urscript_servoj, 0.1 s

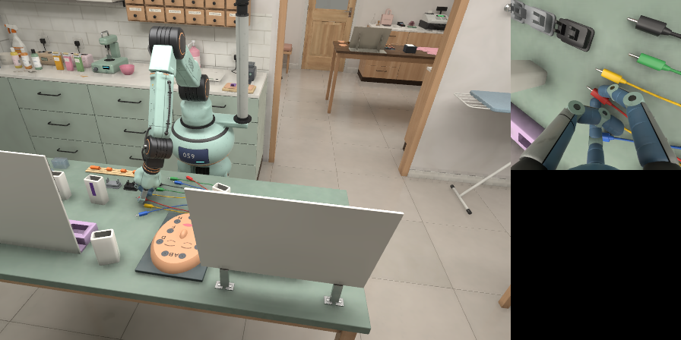R joints -2 37 107 -38 42 -45, 447 -86 22, -8 -42 -91, 17 89 -42, 20, tips 0 28 102, 12 6 148, -11 6 147. Torso joints 284. Base. Camera 1332 417 755, -84 -8 -54, -12 99 4
servoj([-0.0371, 0.6428, 1.8594, -0.6692, 0.7374, -0.7910])
rq_move(219)
set_thumb([0.000, 0.028, 0.102])
set_index([0.012, 0.006, 0.148])
set_middle([-0.011, 0.006, 0.147])
set_torso([0.284])
set_base([0.000, 0.000, 0.0000])

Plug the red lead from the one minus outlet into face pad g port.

servoj([-0.0383, 0.6326, 1.8818, -0.6700, 0.7331, -0.7704])
rq_move(245)
set_index([0.006, 0.005, 0.145])
set_middle([-0.005, 0.006, 0.145])
